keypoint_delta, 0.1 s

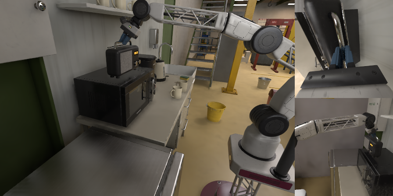R -134 82 953, -57 82 -2, -78 -53 32, 12. Camera 575, 1 41 91, 100 -2 0

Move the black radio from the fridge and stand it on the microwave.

R501506499491494505509506497
